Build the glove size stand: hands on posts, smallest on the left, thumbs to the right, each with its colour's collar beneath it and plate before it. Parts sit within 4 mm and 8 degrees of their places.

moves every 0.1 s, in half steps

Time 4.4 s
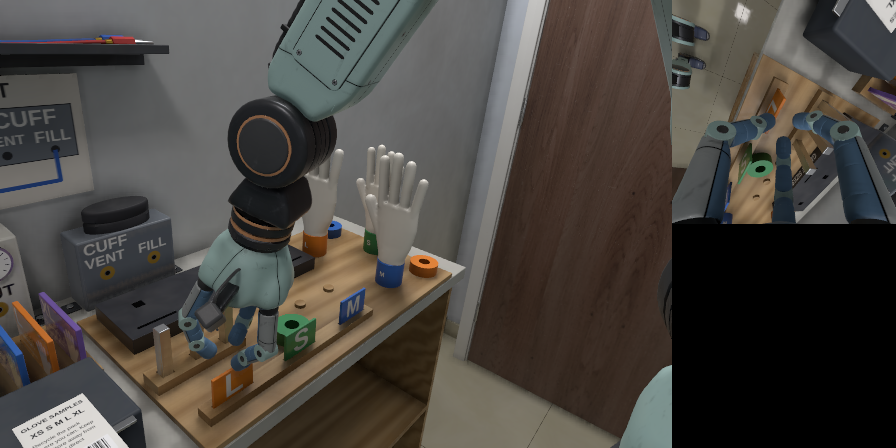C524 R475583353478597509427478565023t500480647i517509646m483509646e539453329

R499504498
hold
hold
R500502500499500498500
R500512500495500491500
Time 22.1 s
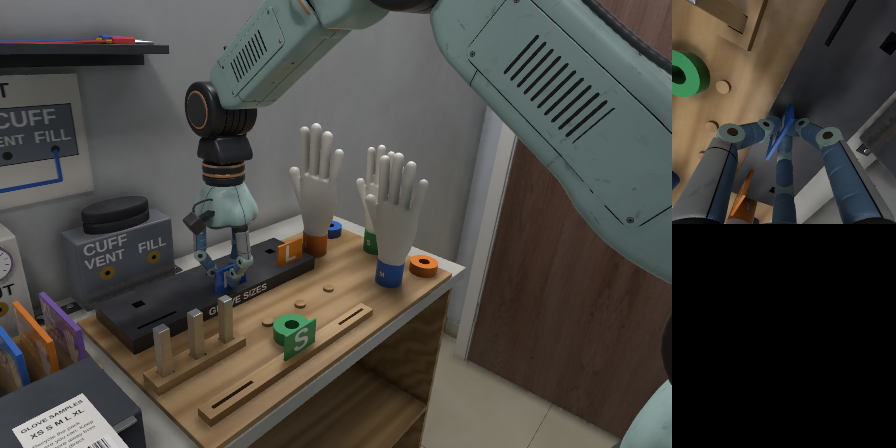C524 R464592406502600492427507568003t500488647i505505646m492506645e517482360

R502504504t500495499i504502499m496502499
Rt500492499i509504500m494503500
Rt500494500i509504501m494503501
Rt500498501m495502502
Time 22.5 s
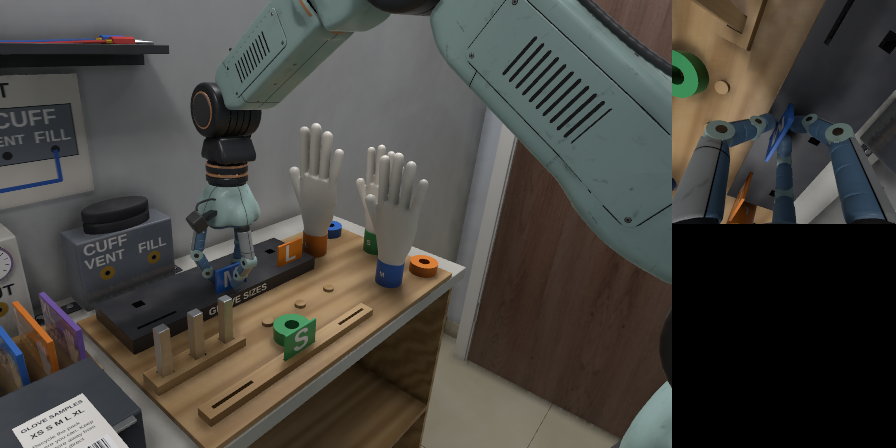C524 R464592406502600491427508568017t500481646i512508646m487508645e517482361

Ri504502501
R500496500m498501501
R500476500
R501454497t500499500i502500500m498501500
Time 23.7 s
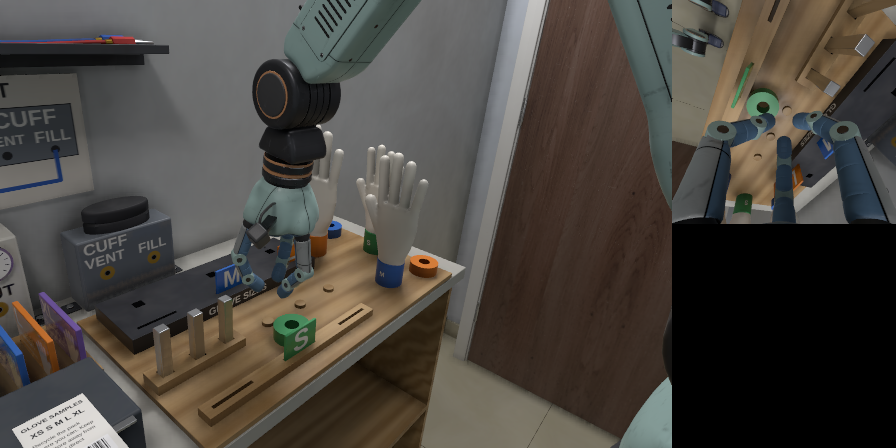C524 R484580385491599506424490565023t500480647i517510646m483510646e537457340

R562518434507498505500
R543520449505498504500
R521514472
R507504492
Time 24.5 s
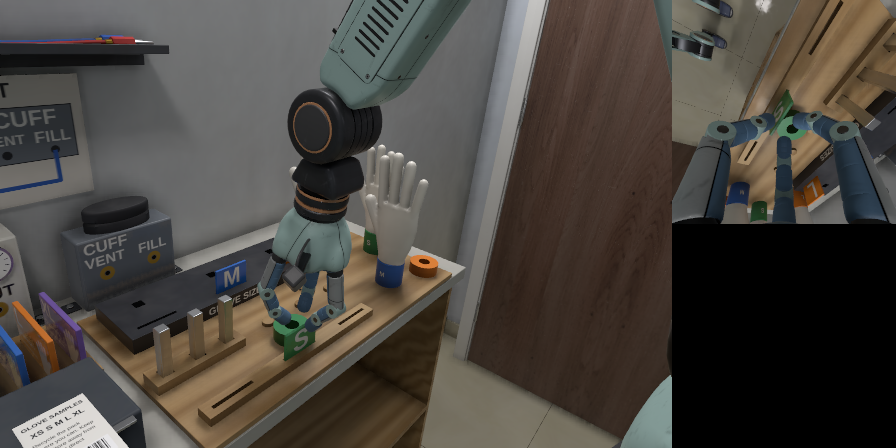C524 R494586373491599508423488563023t500480647i517510646m483510646e542453335

R497532504490502485500
R496532502490500485500t500505500i496498500m504498500
R498530501493500490500t500503499i497498499m503498499
R500526500494502494500t500507497i491495496m509495496
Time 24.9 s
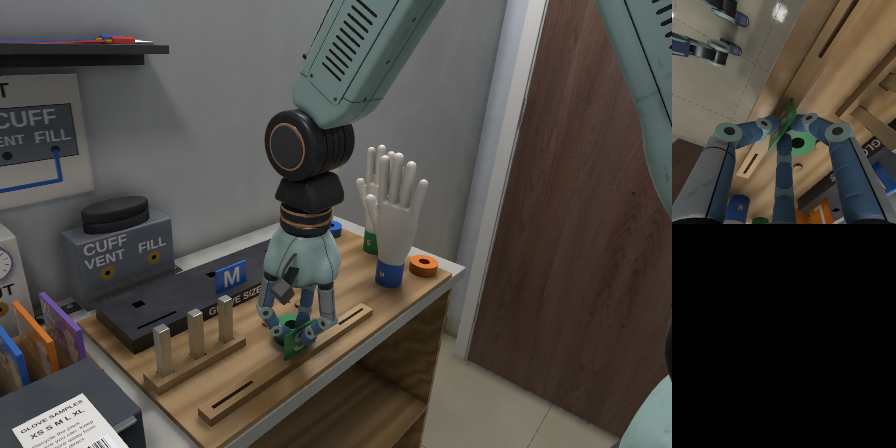C524 R494592374500600501423499564012t500486646i513507646m488508646e535458341

R500516500t500503499i496498499m503498499
R498506501t500506497i493496496m507496496
Rt500506498i495496497m505496497
Rt500507497i494495496m506495496
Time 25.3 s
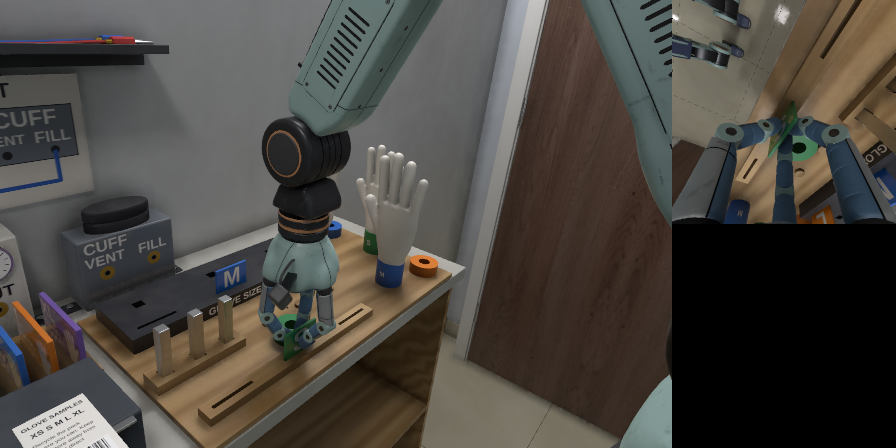C524 R494594374501600501424500565003t500489645i508505644m493506644e533459342

Rt500511494i490492493m510492493
Rt500512493i489492492
R500498500t500513493i489491492m511491493
R500492500
R500476500i490491493m510491493
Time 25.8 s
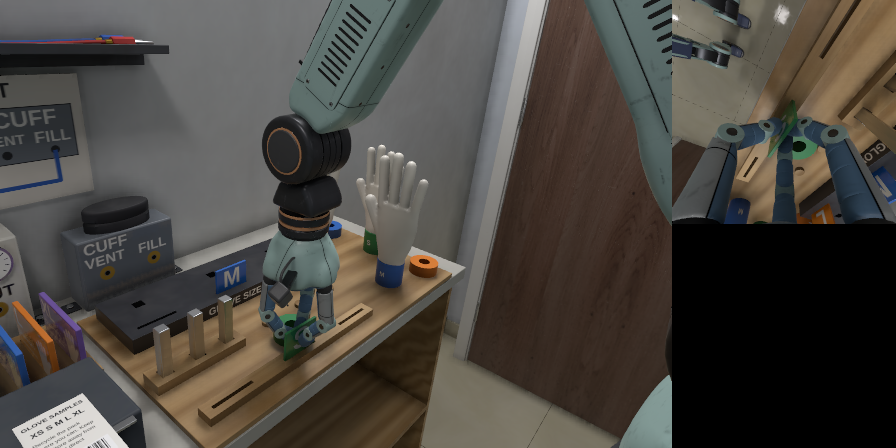C524 R494592374501600501424500565001t500490645i506505643m494505643e534459342

R497460504
R485452522504500500500
R470454541509500500500
R447464554509502500500
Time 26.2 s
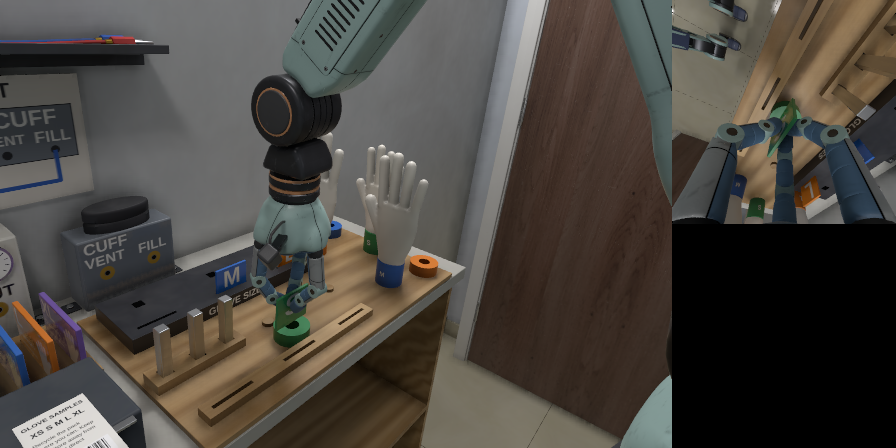C524 R489583380500600505424497565001t500490645i506504643m494505643e537457339

R428476553509502500500
R415486537512502500500t500513493i491490493m509490493
R408492518512502500500
R404496500512502500500
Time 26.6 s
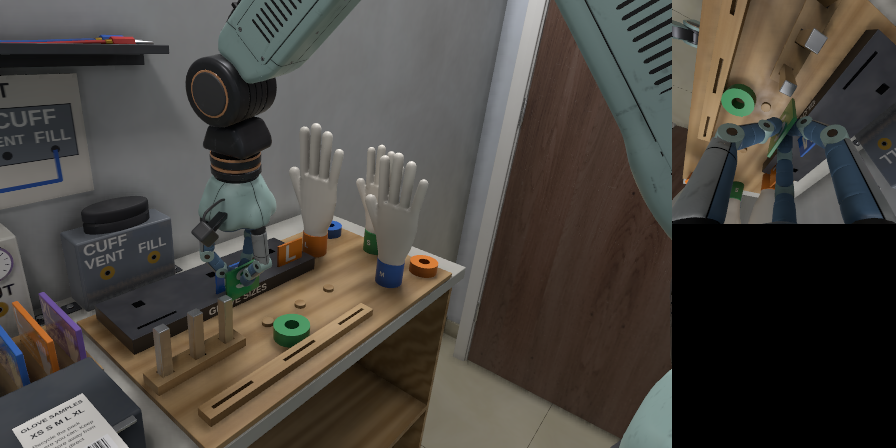C524 R470580387501599512425493566001t500490645i506504643m494504643e528462342

R404500486513502502500
R404504475513500502500
R410508472512500500500
R425514475510502501500t500514492i492490493m508490493
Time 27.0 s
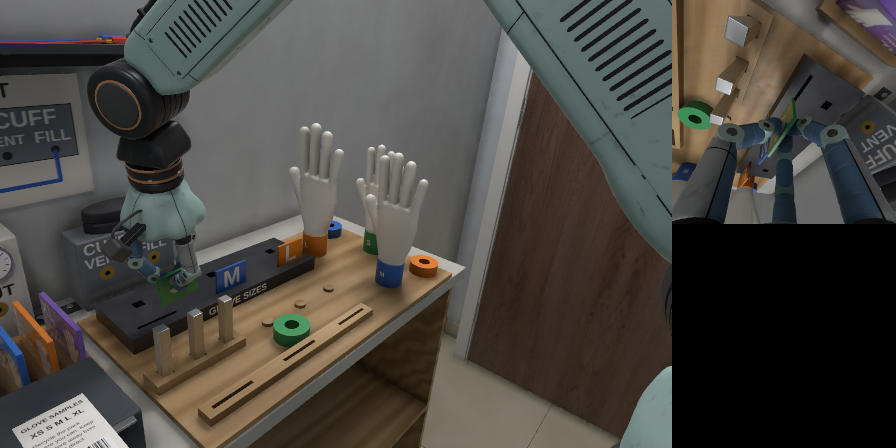C524 R449581382501598521426487565001t500490645i506504643m494504643e517470340

R447520481506502503500
R472514490504500503500
R492504498
hold
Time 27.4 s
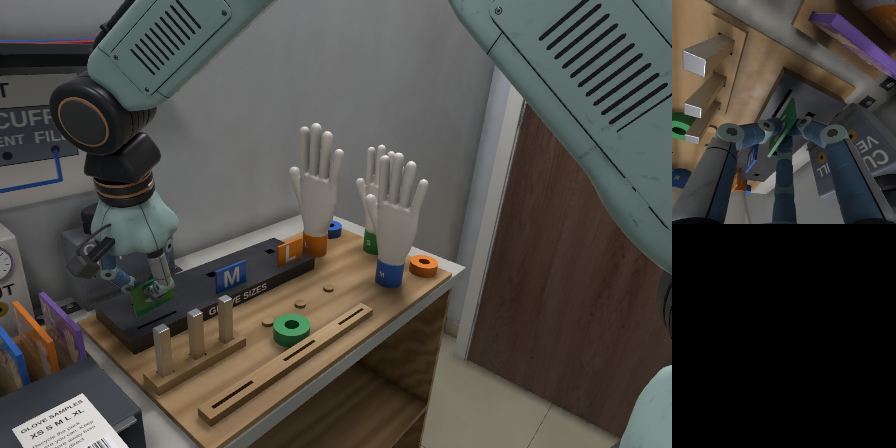C524 R444584381500597524426484565001t500489645i507504643m494504643e512474339

Rm507490494
R501504502
R503514501499502503500
R504526500
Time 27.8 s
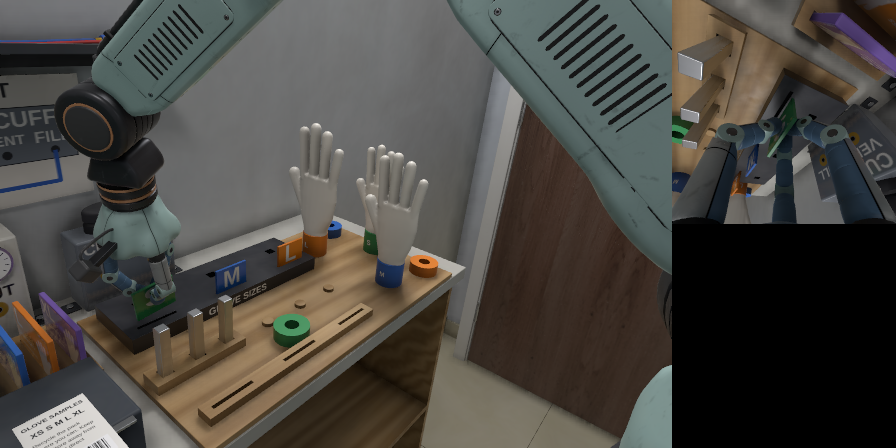C524 R444586380499597523427484566001t500489645i507504643m494504643e512474339

R503522501t500515492i493489494
R501512502501500502500
R501504497
R502504495500500500500
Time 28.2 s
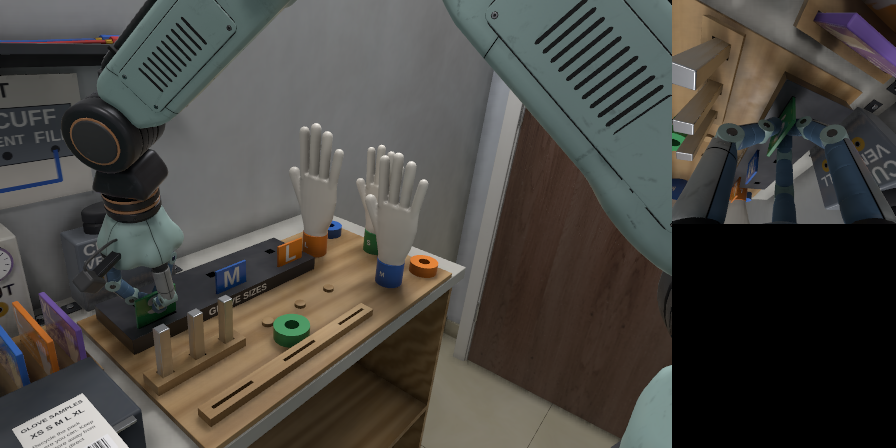C524 R445588380499597524427483566001t500489645i506504644m494504644e511474340

R500504496495500496500
R497504499492500489500t500513493i488493491m512493491
R490504503485500481500
R487504505479500477500
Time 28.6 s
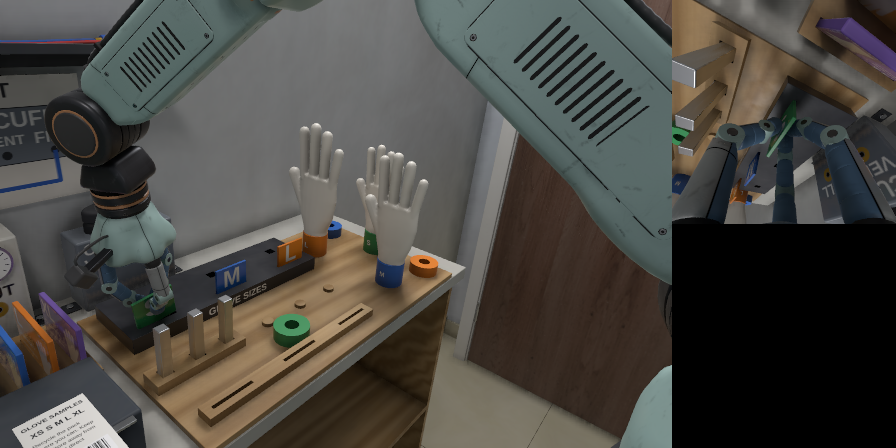C524 R444589380509598515426496567001t500490645i506505643m494505643e508479342

R490506507480500488500i488492492m511492492
R498510508484500500500t500509495i491494494m509494494
R505512509481500511500t500503498i497498498m503498498
R507512510480500518500t500499500i501501500m499501500
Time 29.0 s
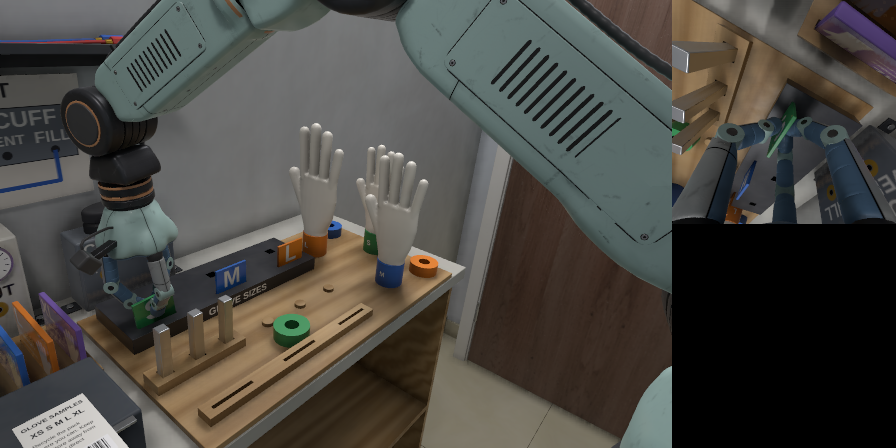C524 R444591382507600500426505567002t500489645i506505644m494505643e506484347

R505508509487500514500t500497500i503502500m497502500
Rt500496500i504502500m497502500
Rm497501500
Rt500497500i503501501m497501501
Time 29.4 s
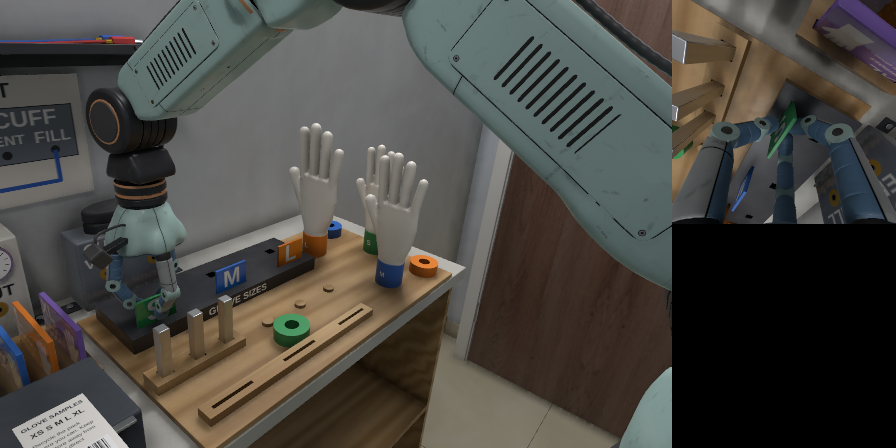C524 R444592382503600497426505567009t500485645i509507644m491507643e508483349

Rt500497501i504502502m495501502
Rt500497501i505502502m495502502
R500498500m495502502
R500482500i503501501
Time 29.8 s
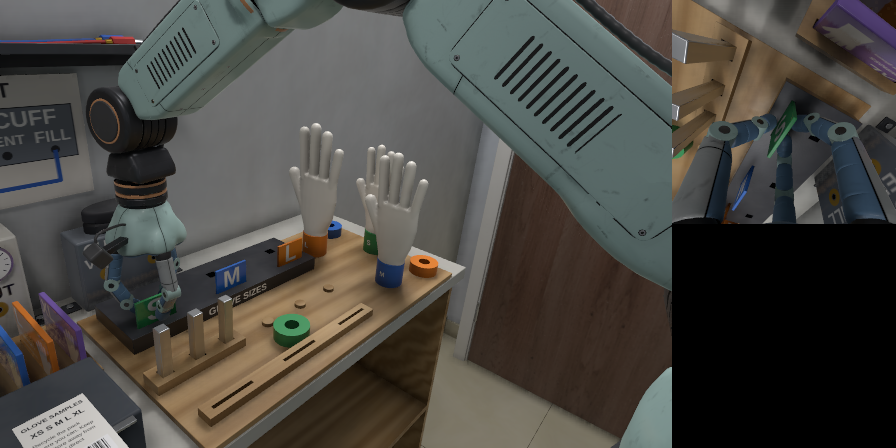C524 R444591382503600497426505567018t500482646i514509645m486509646e508483349

R502462499t500496500i505502501m495502501
R504448491504498507500
R509444479508498514500
R523448458510498522500
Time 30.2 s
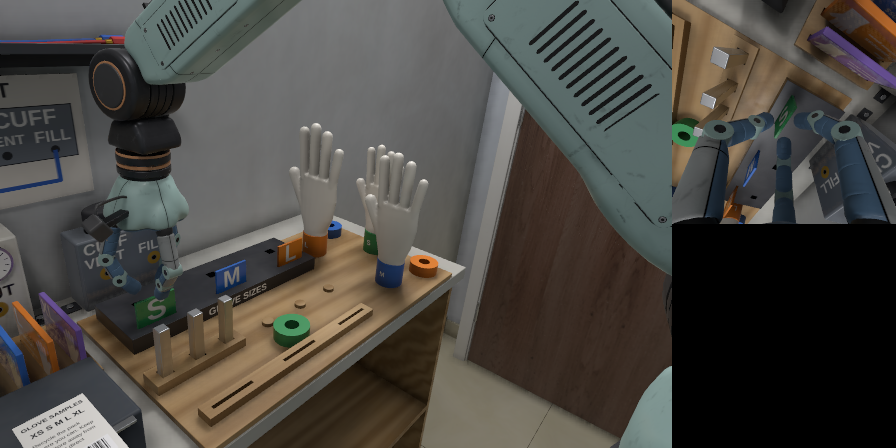C524 R445580379495600501425496566027t500478646i518511646m482511646e514475345

R531458440512498526500
R536472428514498526500
R538486427513498525500
R533504439510498522500
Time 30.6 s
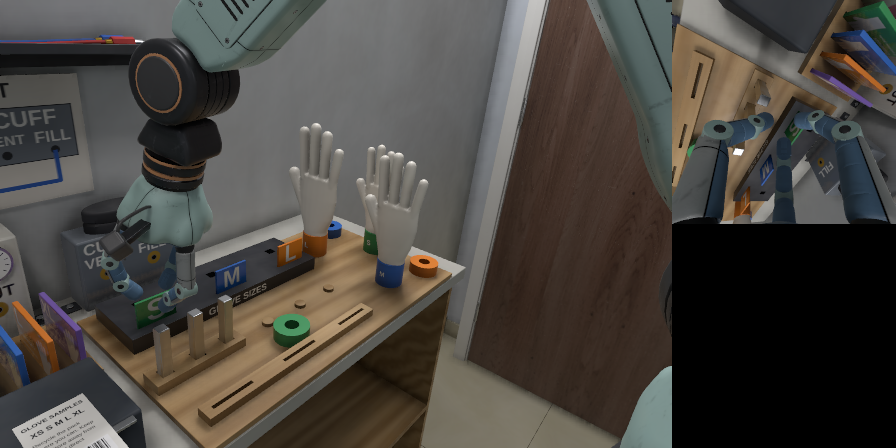C524 R452575364476596511427475563027t500478646i519511646m481511646e529459333

R524516455507498517500
R511512478
R501504493501500502500
hold
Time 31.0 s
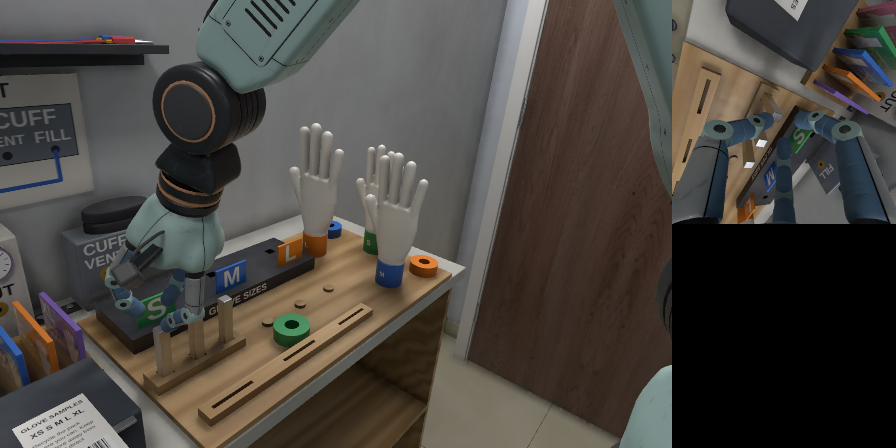C524 R454577360470595513428469562027t500478646i519511646m481511646e533456330

hold
R500506500496500493500
R498512501491500484500
R496516502490500478500
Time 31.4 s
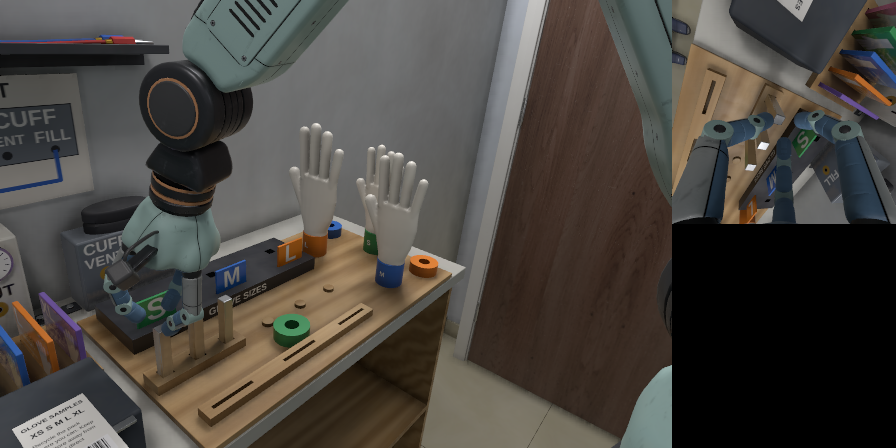C524 R454578360478597509426477563027t500478646i519511646m481511646e530458331

R496518502490500473500t500504500i496498500m504498500
R496518500488500474500t500503499i496498498m504498498
R496520500489500476500t500504500i497498500m503498500
R498522501492500481500t500503499i495497498m505497498
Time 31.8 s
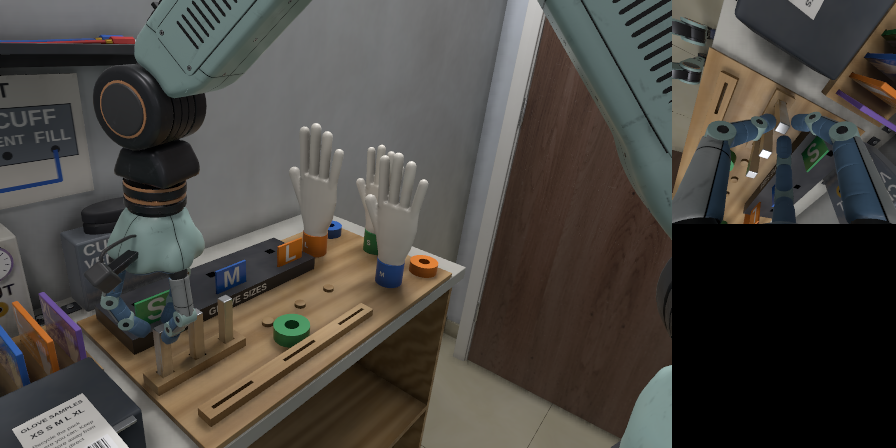C524 R454583360496600501423496564020t500482646i515509646m485509646e522464335

R498520501496500489500t500501501i500500501m500500501
R500512500497500495500t500503499i496497498m504498498
Rt500508496i491495495m509495495
Rt500510495i487493493m513493493
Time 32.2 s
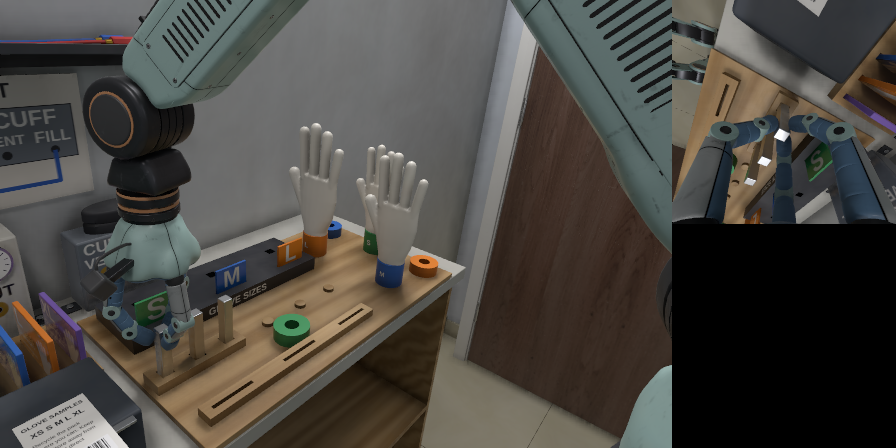C524 R454585360500600500423500564013t500485645i513507645m488507644e518467336

Rt500510496
Rt500510496i487493494m512493494
R500496500i487493493
R500478500m513493493
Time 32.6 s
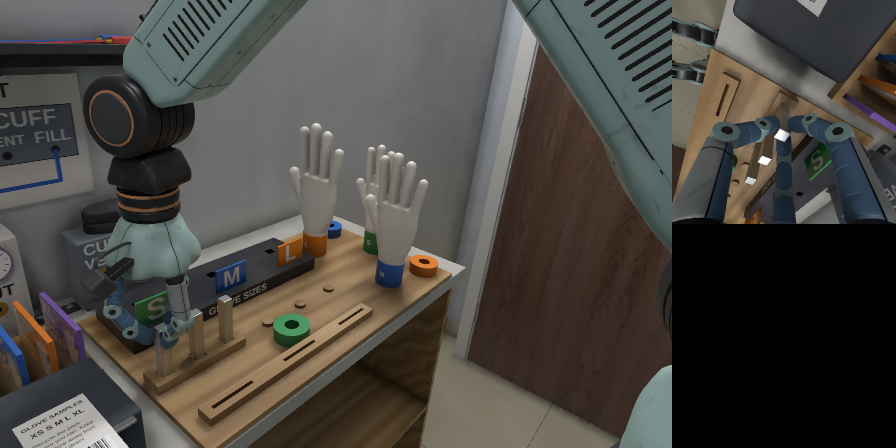C524 R454584360500600500423500564012t500485645i512507645m488507645e518467336

R497458504
R489448517
R475446534
R462448552
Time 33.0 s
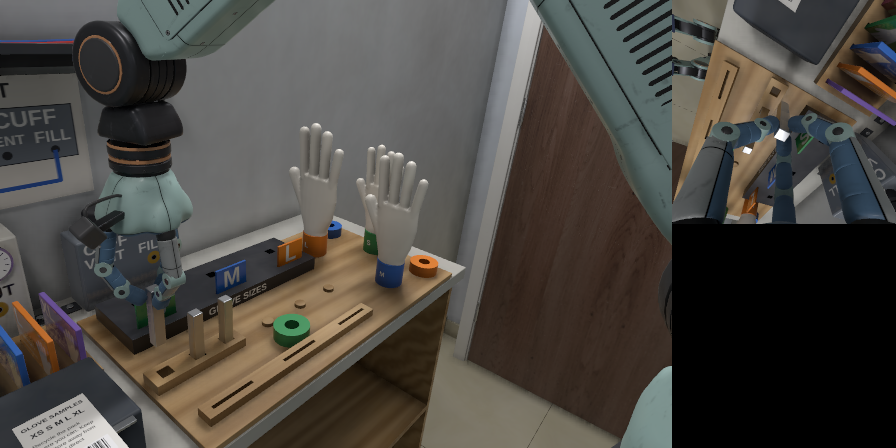C524 R451574364500600500423500564012t500485645i512507645m488507645e521465336

R456452565
R452462571502502499500
R452478574
R453512573
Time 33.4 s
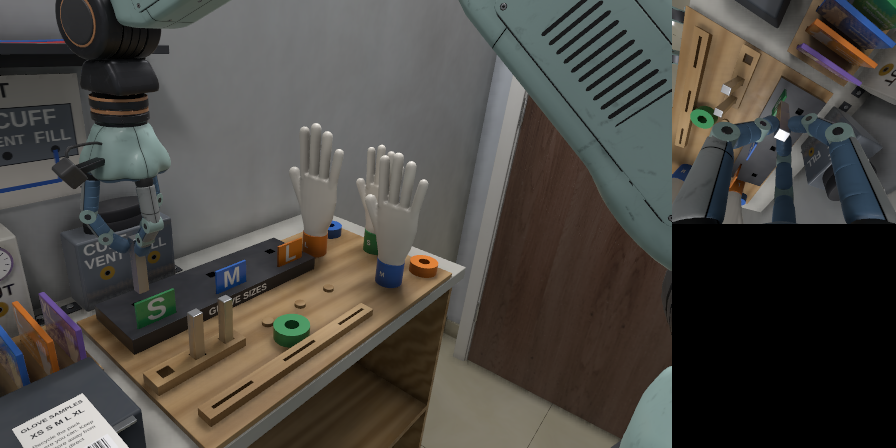C524 R440567381500600500424500565012t500485645i512507645m488507645e515473343

R459540568
R469552548
R481548528
R493528513
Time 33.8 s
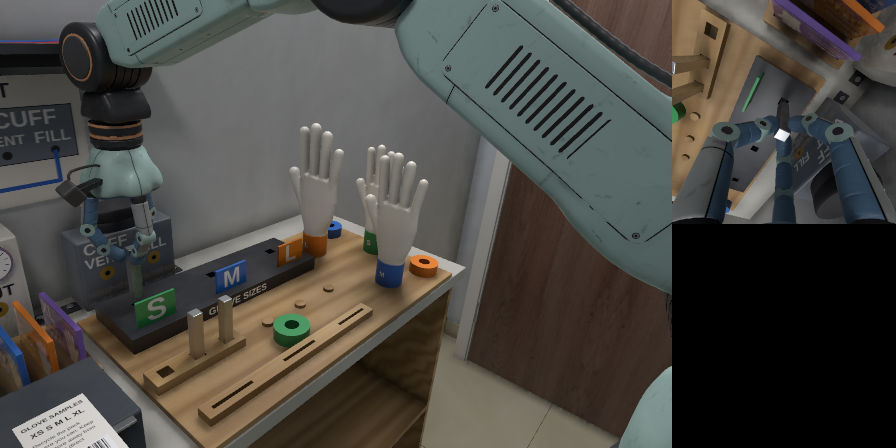C524 R434577390501600500424501565012t500485645i512507645m488507645e507485350

R499508503
hold
hold
R497506499498502501500
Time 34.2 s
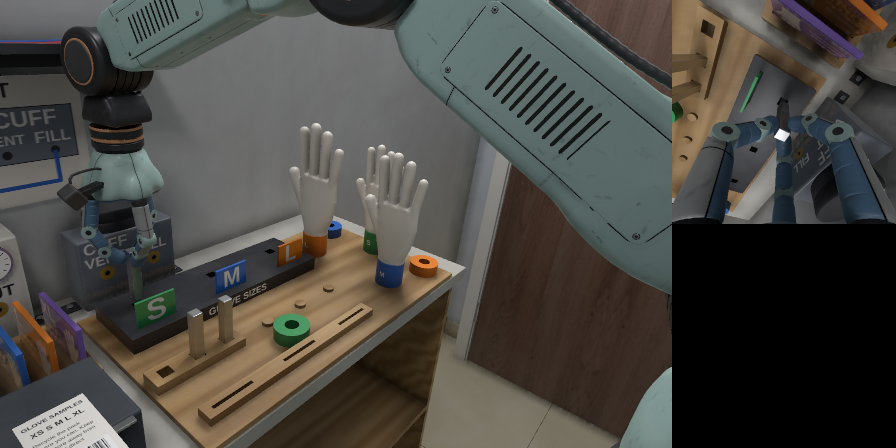C524 R434577391500600500424500565012t500485645i512507645m488507645e506486350

R497512499497502499500
R500512500
R500508500
R500510500
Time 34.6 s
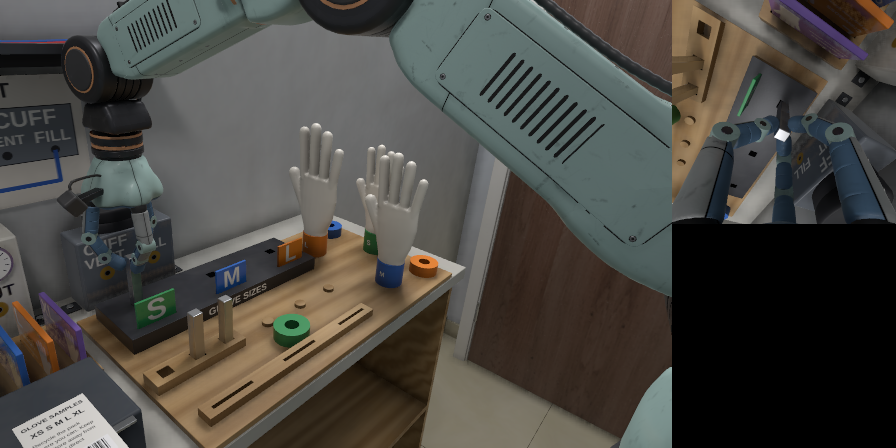C524 R434580390501600499425501566012t500485645i512507645m488507645e506487351

R500512500
R500508500
hold
hold
R500508500
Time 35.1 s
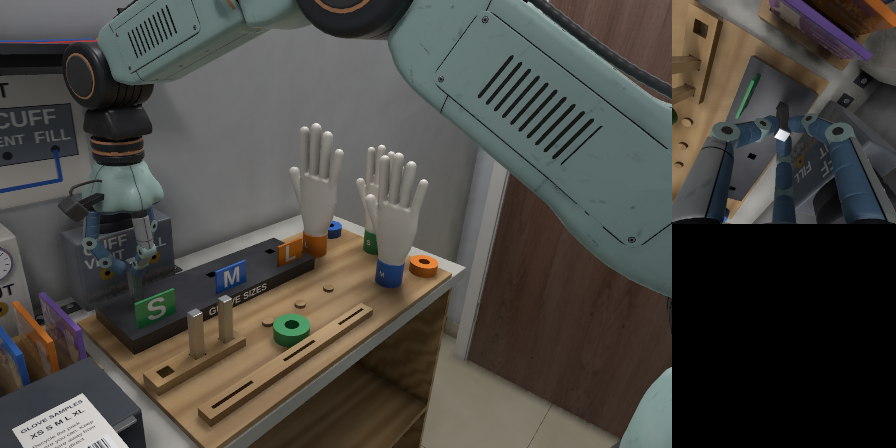C524 R434581390501600499425501566012t500485645i512507645m488507645e505488351

R500516500t500507497i490495495m510495495
R500516500t500502499i497498498m503498498
R500512500t500499500i501501500m499501500
R500508500t500497500i503502500m497502500
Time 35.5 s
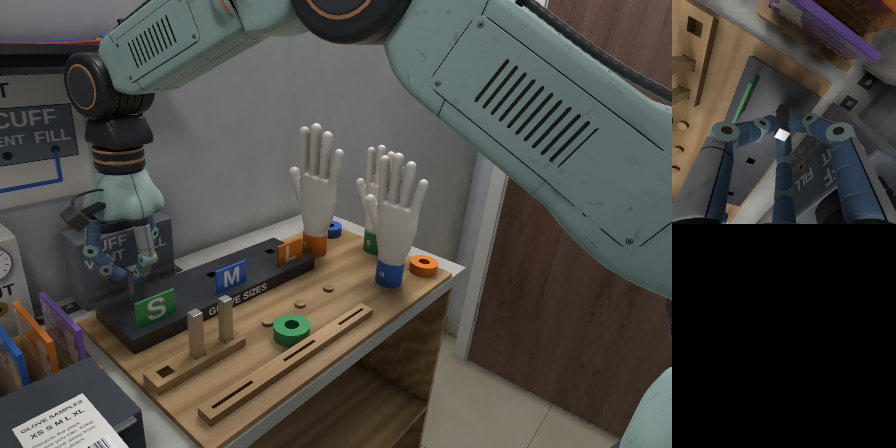C524 R434584390501600499425501566014t500484646i513507645m487507645e505489351

R500504500t500497500
hold
Rt500498500i502501500m498501500
Rt500498500i502501501m498501501
Ri503501501m497501501
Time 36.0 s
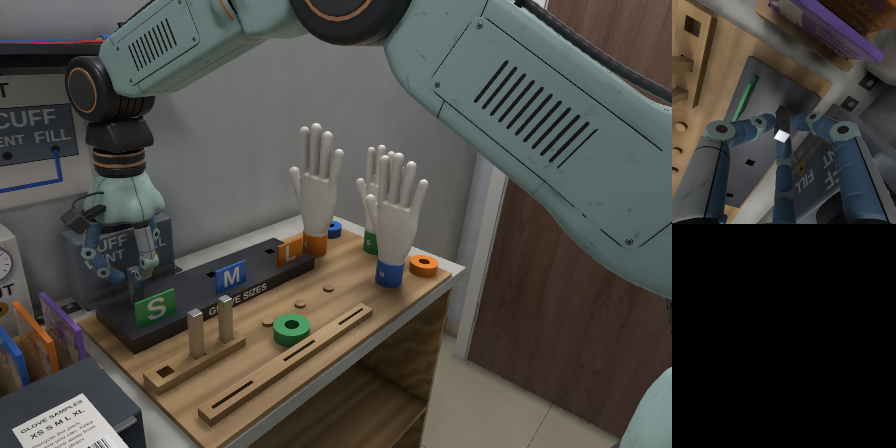C524 R434585390501600499425501566022t500480646i516509645m484509645e505489351

R500496500t500498501i503502501m497502501
R501476497501500502500t500498501
R508456493503500505500
R531450477506498511500
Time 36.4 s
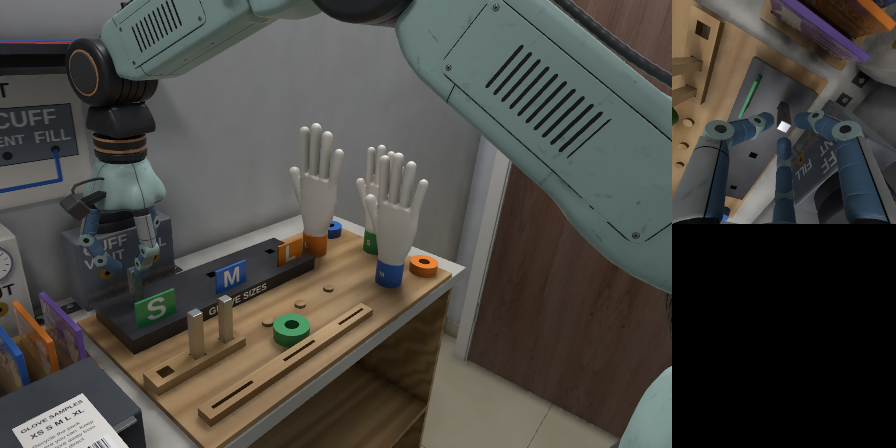C524 R435579389498600501425498566027t500479647i519511646m481511646e507485350

R555456459509498516500
R571468446511498519500
R578480439511498519500
R580492438511500519500
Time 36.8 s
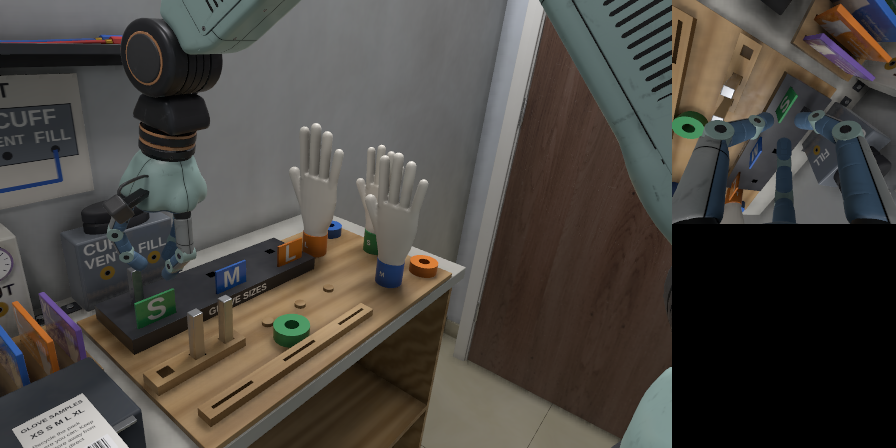C524 R448572379484598508425483564027t500478647i519511646m481511646e524464340

R577504440511500519500
R559522454509498516500
R538534470506498511500
R517526486503500505500m500500501
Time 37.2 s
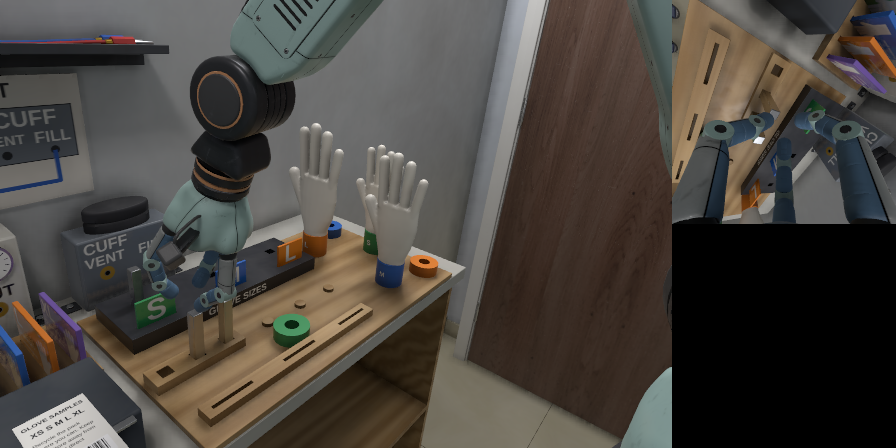C524 R461576369472595514427469561027t500478647i519511646m481511646e535455333

hold
hold
hold
R500506500495500491500
R498512501493500483500
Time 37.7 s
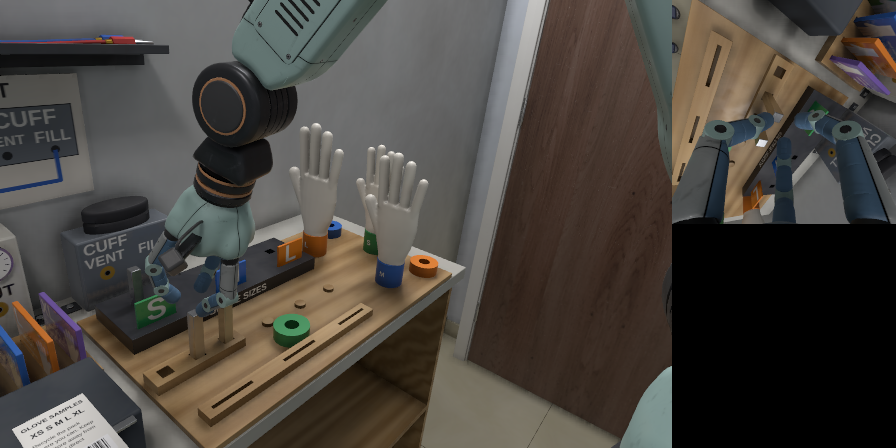C524 R462577368473595514427471562027t500478647i519511646m481511647e535456333

R496516502490500478500
R496518502487500475500t500504500i497498501m504498500
R498518501487500475500
R498518501488500477500t500501500i499499500m502499499
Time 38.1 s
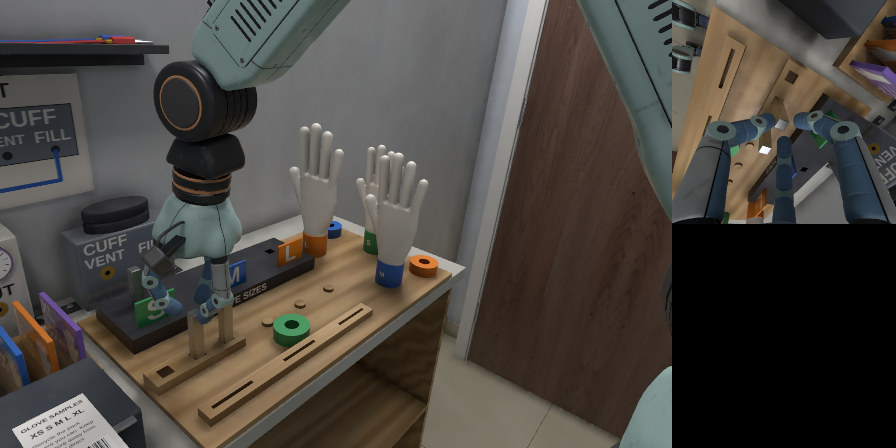C524 R462581369491599505423490564023t500481647i517510647m483510647e527461337

R498520501490500482500t500505498i494496497m507496497
R498522501495500487500t500501500i498499500m501499500
hold
R500504500499500498500i501501501m498501501
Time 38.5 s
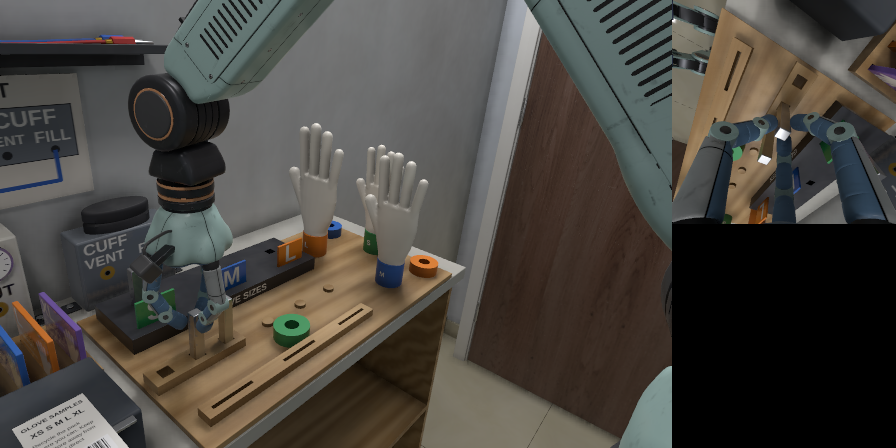C524 R462585369501600500423500564017t500483646i515508647m486508646e522465339

hold
R500500500t500501499i497499499m502499499
Rt500506497i492495496m508495496
Rt500502499i498498499m502499499
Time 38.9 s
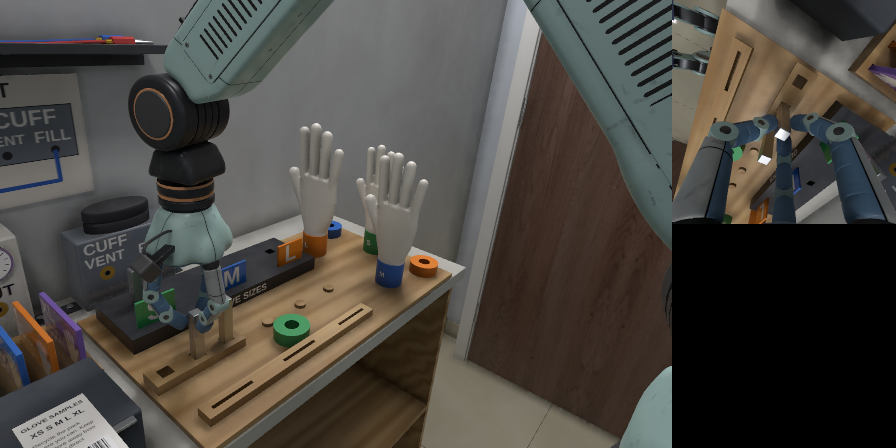C524 R462585369501600500423501564017t500483646i514508646m486508646e521465339

Rt500505498i493496496m507496496
Rt500510496i488493493m512493493
Rt500512495i485492492m514492492
R500488500
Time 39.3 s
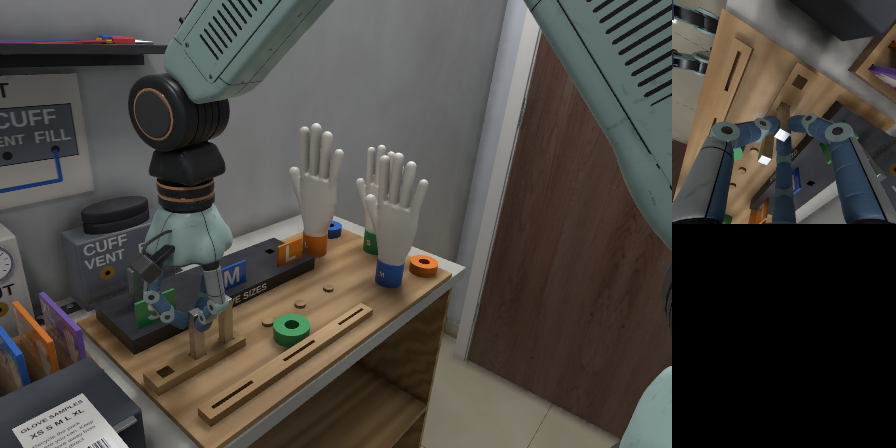C524 R462585369501600500423501564012t500485645i512507645m488507645e521465339

R500468500t500510495
R496454514m514492492
R490454540
R482466567
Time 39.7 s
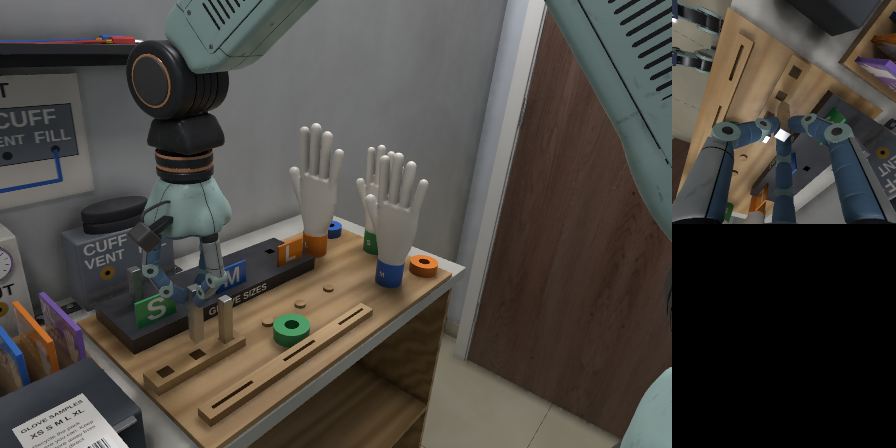C524 R461577372501600500423501564012t500486645i512507645m488507645e524464339

R476482586
R474496594500502500500
R476502598
R483504598
